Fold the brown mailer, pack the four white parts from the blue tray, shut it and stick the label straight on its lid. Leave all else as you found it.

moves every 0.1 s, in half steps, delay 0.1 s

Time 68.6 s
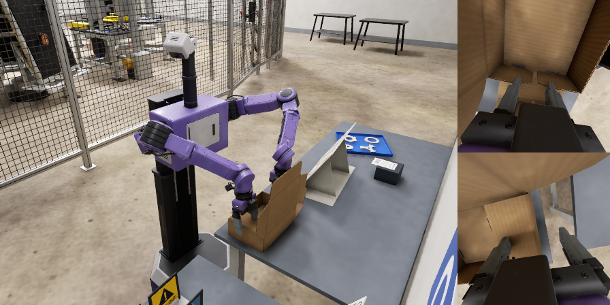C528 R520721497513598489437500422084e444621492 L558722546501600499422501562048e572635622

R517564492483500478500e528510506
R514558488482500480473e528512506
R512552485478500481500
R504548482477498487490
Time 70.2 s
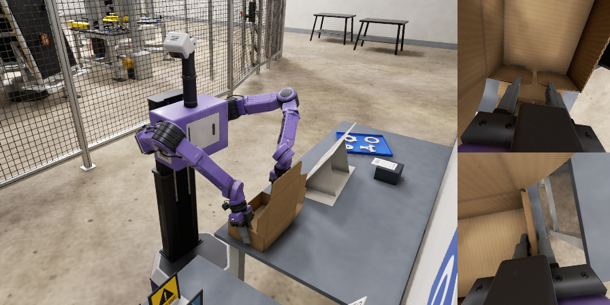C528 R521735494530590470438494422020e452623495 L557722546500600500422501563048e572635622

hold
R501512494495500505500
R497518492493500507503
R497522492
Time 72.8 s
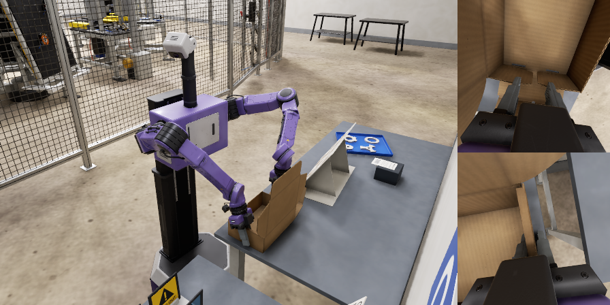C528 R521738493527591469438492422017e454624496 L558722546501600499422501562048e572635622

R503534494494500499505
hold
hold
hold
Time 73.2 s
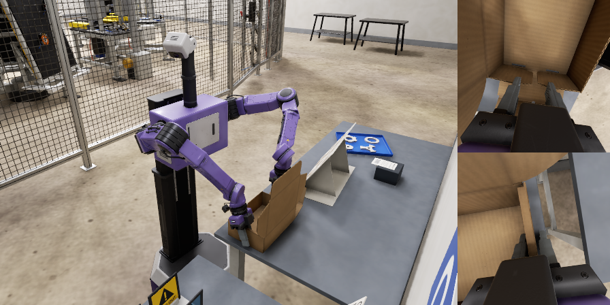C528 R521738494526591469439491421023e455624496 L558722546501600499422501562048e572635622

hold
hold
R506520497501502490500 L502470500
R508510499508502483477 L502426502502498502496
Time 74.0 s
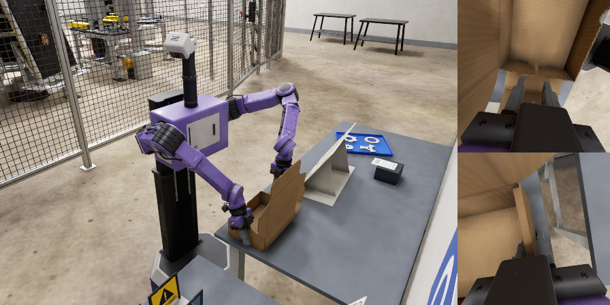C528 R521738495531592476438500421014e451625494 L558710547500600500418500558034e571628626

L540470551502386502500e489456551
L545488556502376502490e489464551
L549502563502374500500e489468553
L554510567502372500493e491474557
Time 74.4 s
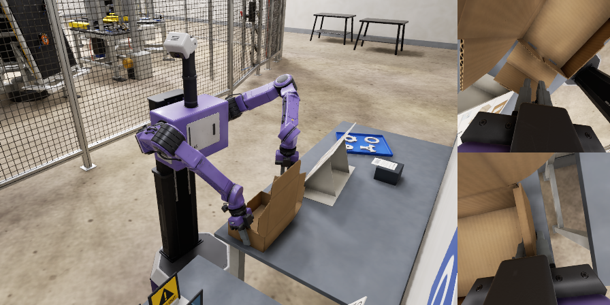C528 R521738495531592476438500421013e451624493 L563701554500600500400500510014e569620634

L559518574500372500500e490480559
L559530572500376500495e493486554
L544562554500398500500e501500526
L526590532502426500500e509514495
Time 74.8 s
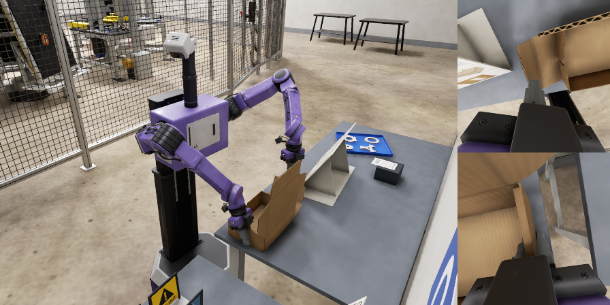C528 R521738495531592476438500421013e451625493 L573704566500600499420500440000e567617644

L511584511502456500500
L504556502
hold
hold
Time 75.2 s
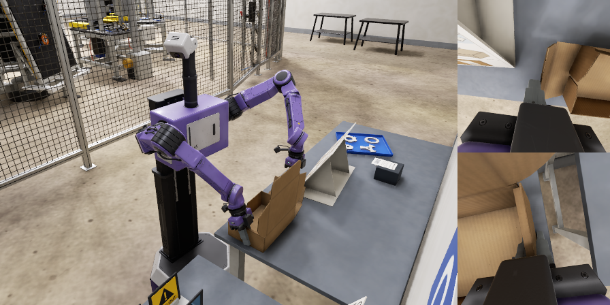C528 R521738494531592476438500421013e451624493 L575715569500600500437500422000e569619641

hold
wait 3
L502504496
hold
hold
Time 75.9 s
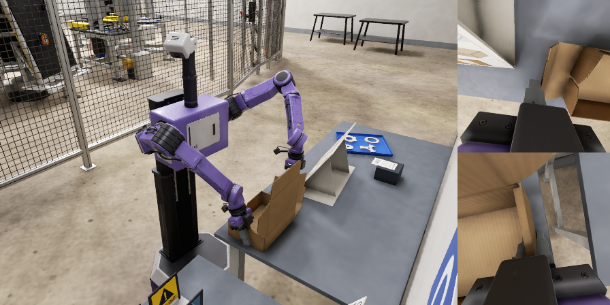C528 R521738494531592476438500421013e451625493 L575716569500600500438500422000e569619641

hold
hold
L496518501500498500510
L490528503500496500508
L474516483
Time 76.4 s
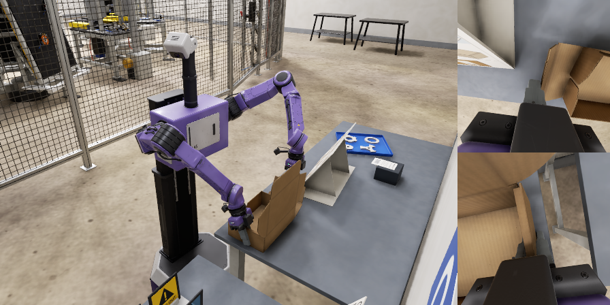C528 R521738494531592476438500421013e451625493 L575716569500600500438500421000e569619641

L461492457498498498524
L451472439e484480454
L450466433496500498540e482480451
L450472433496500498517e482484449
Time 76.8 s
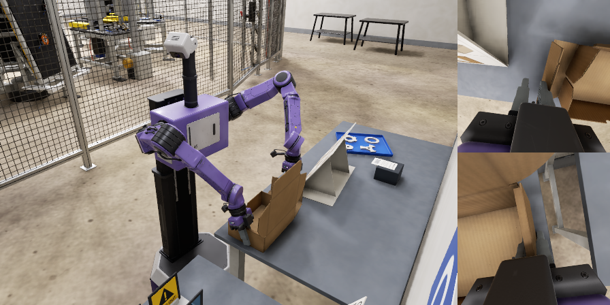C528 R521738494531592476438500421013e451625493 L570717565501600500439500421030e568618636

L452482433497500496512e481484443
L450494433497500496500e480488437
L450504433497500494526e478494435
L455518440493500493500e478496439
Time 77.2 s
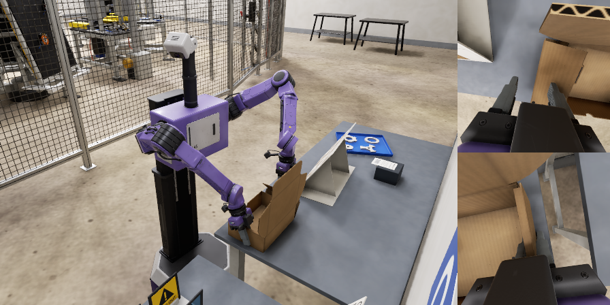C528 R521738494531592476438500421013e451625493 L563713555503600498439500420058e565615628

L462530447491500491508e479500443
L475542457488500486500e480500449
L486550464486502482492e480502449
L496558469484502480500
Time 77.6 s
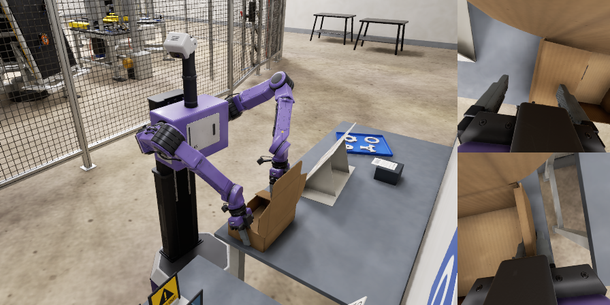C528 R521738494531592476438500421013e451625493 L557716547508600494440500420091e562615619

L503564476484500480477
L510564483484500480500
L514560488485500478473
L515554490487502476500e466502449
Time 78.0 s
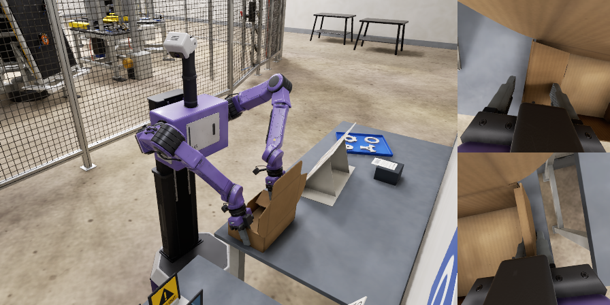C528 R521738494531592476438500421013e451625493 L556726543519597485440500420053e557615610

L519552496489502474478
L518546500493502473500
L514544504495500475500
R505508495497500494500 L512538502
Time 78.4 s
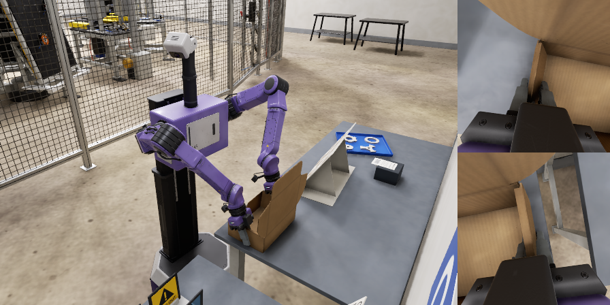C528 R521738494531592475438499422013e451625493 L559731543530593480439502421022e553614605

L508524503
hold
L506512501502498496497
L504510501
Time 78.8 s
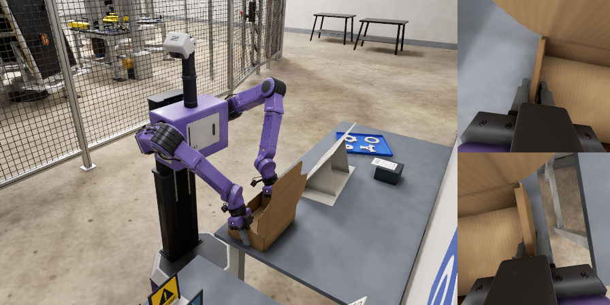C528 R521738494531592476438500421013e451625493 L560734543536591478439505421021e550615601

hold
hold
hold
hold
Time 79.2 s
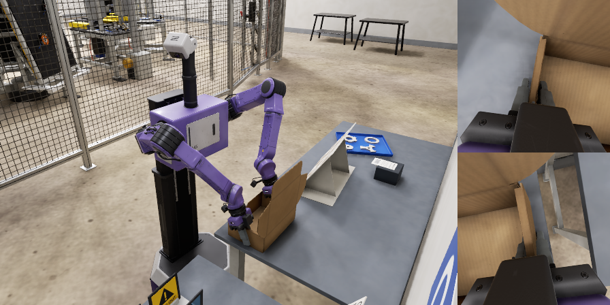C528 R521738494531592476438500421013e451625493 L560735543536591478439506421020e550615600

hold
hold
L504512501505500495500
L506518503509502493500
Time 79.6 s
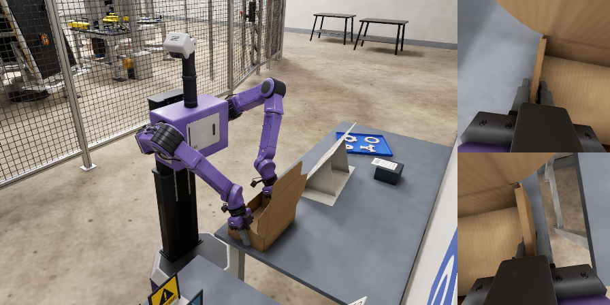C528 R521738494531592476438500421013e451625493 L560735543537591478439506421020e550615600

L506522503
L504526502
L504526501
L502526500504500499490
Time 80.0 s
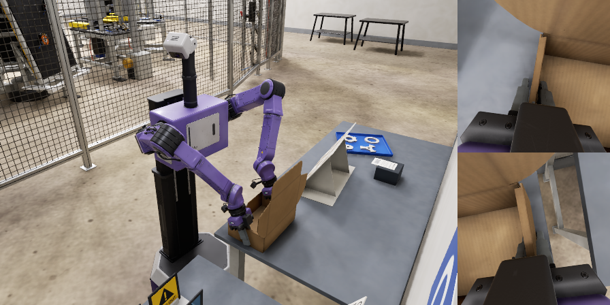C528 R521738494532592476438500421013e451625493 L560736544538590480439509422021e549616598

L502522500502500498490
L502520498
hold
hold
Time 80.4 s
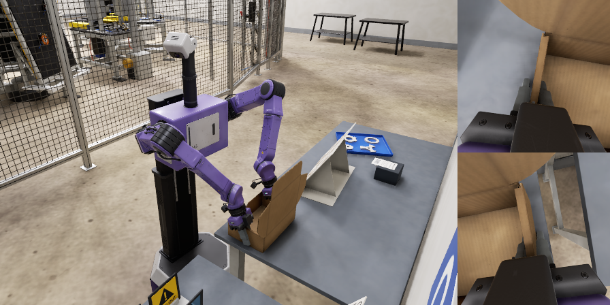C528 R521738494531592475438500421013e451625493 L560737544538590480439508421017e549617599

hold
hold
L502526498
L502532498
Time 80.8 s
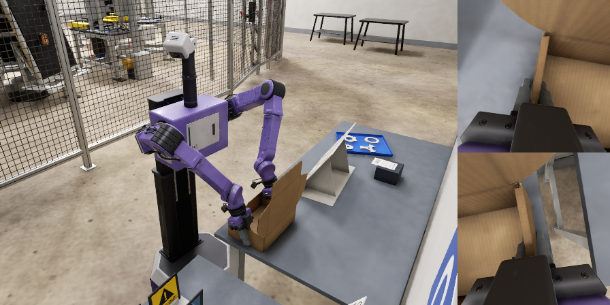C528 R521738494531592475438500421013e451625493 L560737544538590480439508421016e549617599

L502536498
L502536498
L502536498
hold
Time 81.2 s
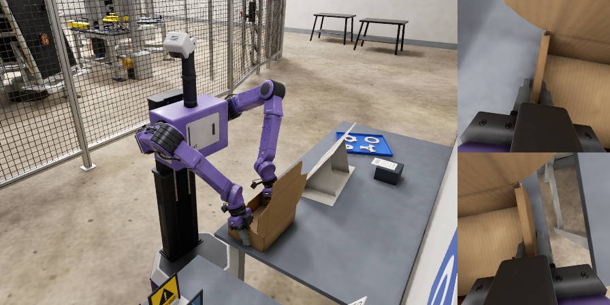C528 R521738494532592475438500421013e451625493 L560737544537591480439508421017e550617598

hold
hold
hold
hold
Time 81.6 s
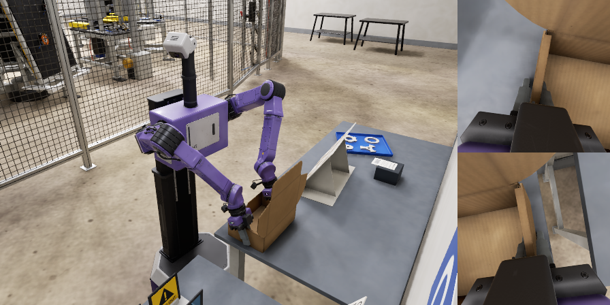C528 R521738494532592475438500421013e451625493 L560738544537591481439508421017e550617598

L502530496503502492509
hold
L502532496503502492510
L504532497501500492504
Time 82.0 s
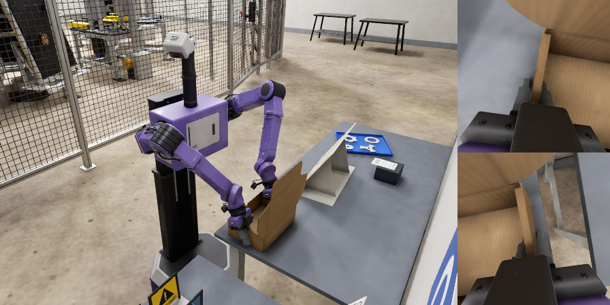C528 R521738494532592475438500421013e451625493 L560738544536591481438508422027e550618598

L504530497
hold
hold
hold
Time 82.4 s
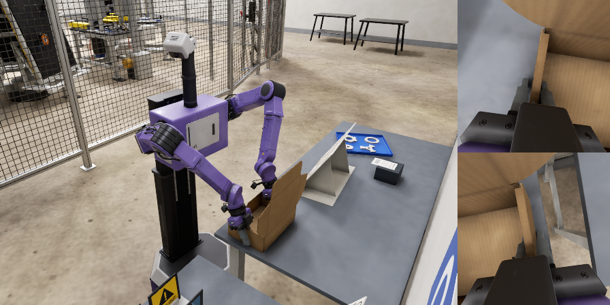C528 R521738494532592475438500421013e451625493 L560738544536592482438509422022e550618598

hold
R502502496497500496517 L501510496490498499508
R498488500 L494488497481498504500
R485446508 L484452502481498506500e506458545
R471396519e438428512 L478412515e492432560
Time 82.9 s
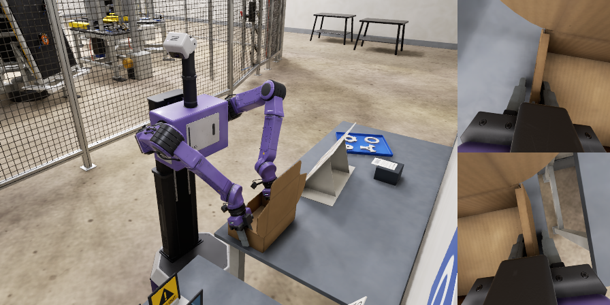C528 R521738494532591475438500421030e450624493 L559738544534592480438506422030e550617599

R462352529498502500500e414402523 L469376522e479410574
R453332536501506504500e401398534 L468362530e471408585
R447334536512518516500e404410538 L477364535501502504500e483420605
R445348533523528525500e415428536 L497370540509504509500e505442624
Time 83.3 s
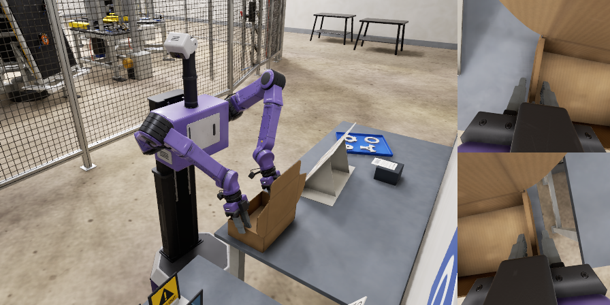C528 R516720497533591474437500422030e440613496 L556724547533591474438500421030e549606609

R458390529523526525500e442454527 L524382549516508518500e536474644
R475434523518518518500 L541396556521512525500e554506644
L538428547517512522500
L525460529512508518500
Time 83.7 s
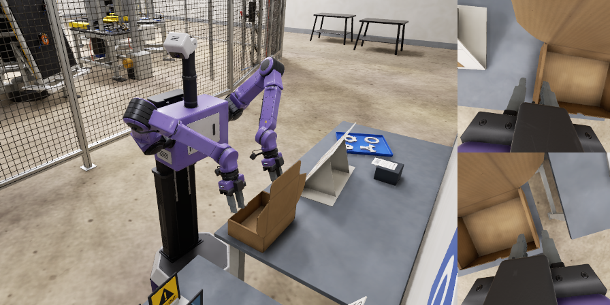C528 R509701501520596479428500430030e429604500 L557705553527594479436501423030e552600629

L510484513
hold
hold
hold
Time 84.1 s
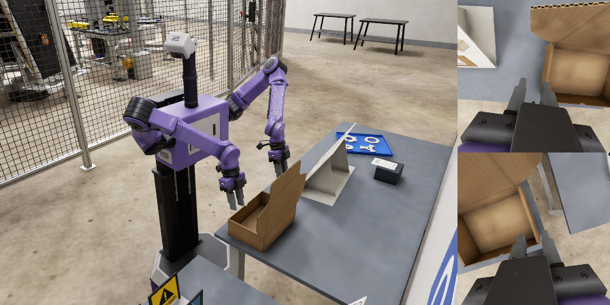C528 R509700502518597481427500431030e428603501 L560700557519596482434500425030e555602637

hold
hold
R500500502
L500500502
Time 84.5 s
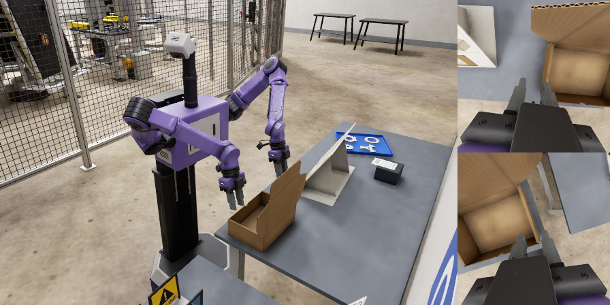C528 R509700502518597481427500431030e428603501 L560700557519597483434500425030e555602637

R498498504
hold
hold
hold
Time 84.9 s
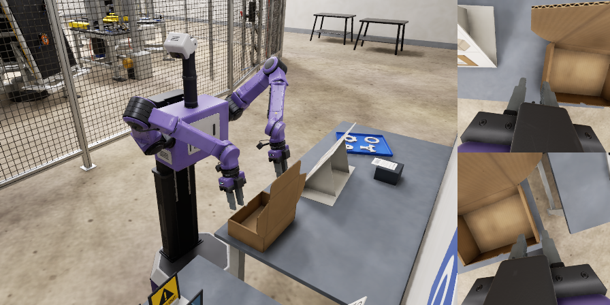C528 R509700503518597481427500431030e428603501 L560700557519597483434500425030e555602638

hold
B500500501
B500500505
B500500511
B500500518
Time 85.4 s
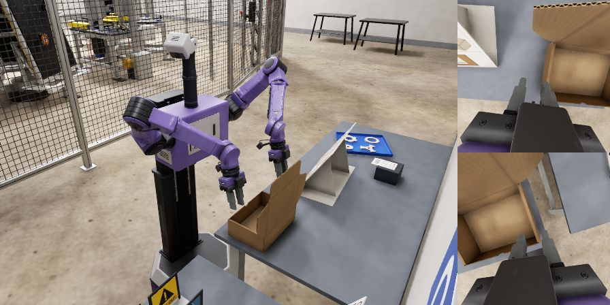C528 R510700503518597481428500431030e429603501 L561700558519597483434500425030e555602638

B501500524
R502500500 B501500530
B501500536
R502502500 B501500541
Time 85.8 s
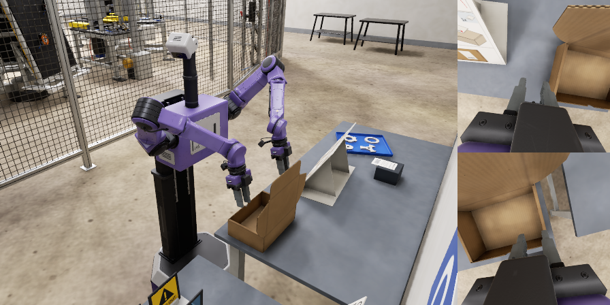C528 R517700507519597482433500426030e435603500 L564700566521597484440500420030e554602644

R502500502 L500500502 B501500546
B501500551
B501500557
L500500502 B501500562
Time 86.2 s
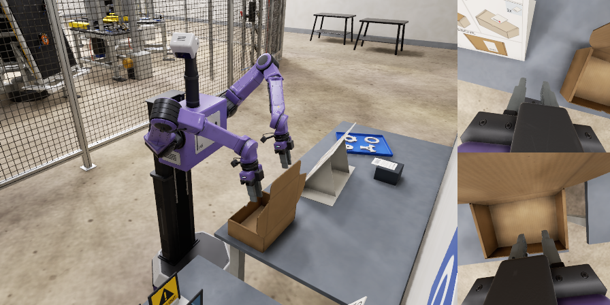C528 R531700517521597485443500418030e450603499 L569700581522597487451500413030e549602657

B501500566
R500500502 L500500502 B502500570
L500500502 B502500574
B502500578
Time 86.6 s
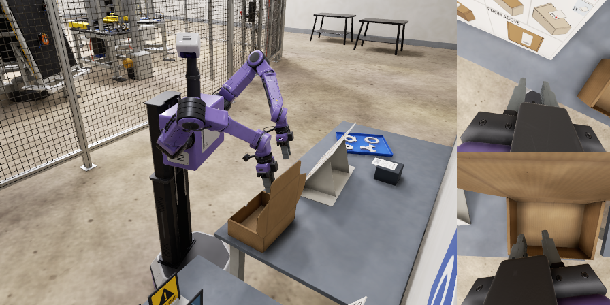C528 R547700534524597489459500409030e470603500 L573700604524597491468500405030e539602674

B502500581
B502500584
B502500587
L500500502 B502500589
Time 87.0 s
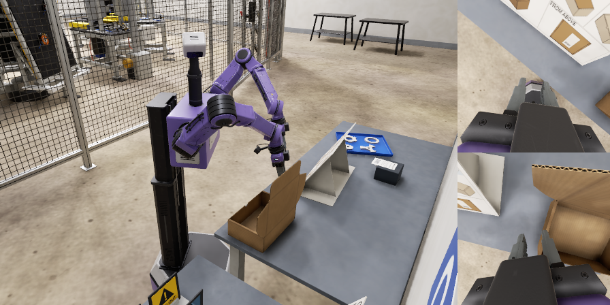C528 R562700557525597495481500402030e495603507 L572700632526597497490500400030e523602692

B502500590
B502500592
R500500502 B502500593
R500500502500498500500 B502500594
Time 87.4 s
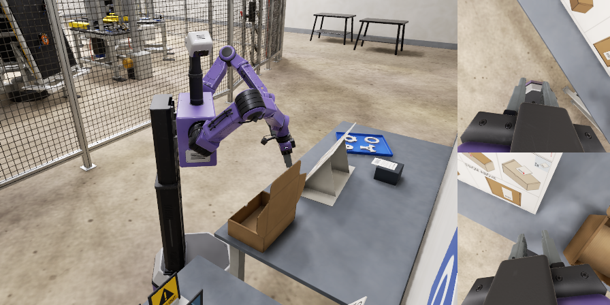C528 R572700587526597502507500400030e519603521 L563700661526597504515500401030e501602707

B502500594
B502500593
B503500592
B503500591
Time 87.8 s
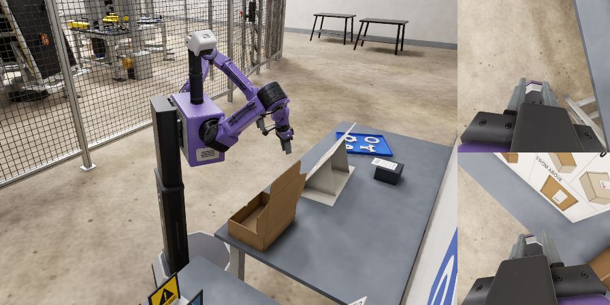C528 R574700619524597508533500406030e541603542 L546700688524597510540500409030e474602716

B502500591
B502500589
B502500586
B502500582
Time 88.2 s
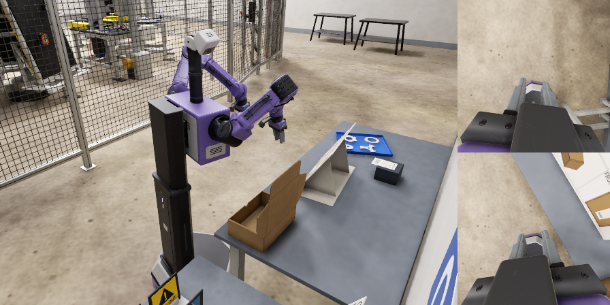C528 R569700649522597514555500417030e555603567 L524700710520597516562500421030e447602719

B502500580
R500498498 L500498498 B502500576
B502500573
B501500568
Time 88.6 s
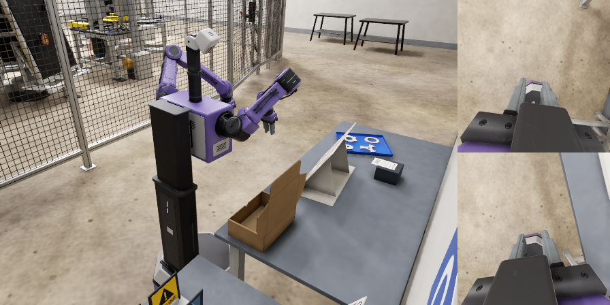C528 R558700674518597519572500431030e563603591 L501700723517597520578500437030e423602715

R500500498 B501500564
B501500559
B502500554
L502500500 B502500549
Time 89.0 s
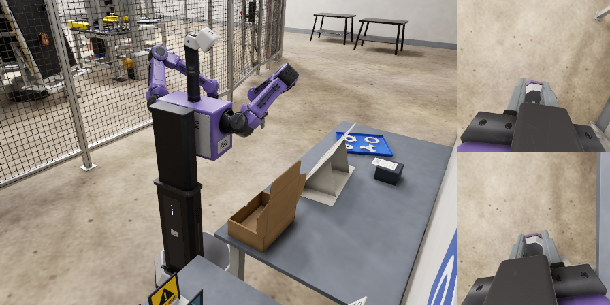C528 R545700692515597521583500445030e565603611 L480700730513597523587500452030e405602708

B501500543
R502500498500502500500 B501500538
L500500498 B501500532
B501500526
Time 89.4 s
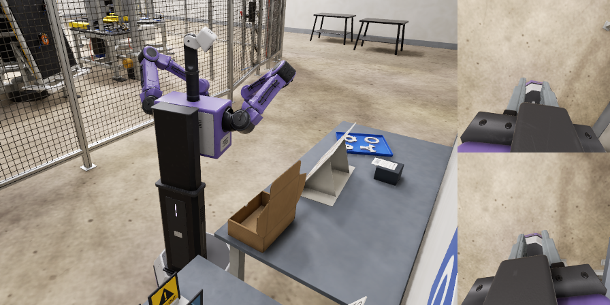C528 R535700702512597523589500455030e564603625 L466700733510597524593500462030e393602702

B500500520
L502500500 B500500514
L502500498 B500500508
hold
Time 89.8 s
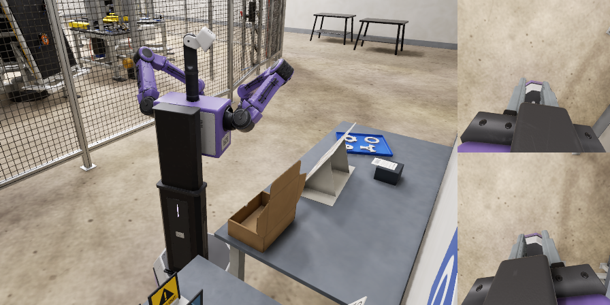C528 R530700706511597523591500459030e563603632 L460700733509597524594500467030e388602698

hold
L502500500
hold
hold
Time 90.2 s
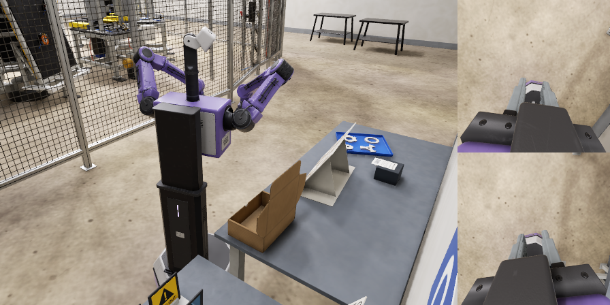C528 R530700707511597524591500459030e562603633 L460700733509597524595500467030e388602698

B501500499
B506500494
L500500500 B513500487
B522500478
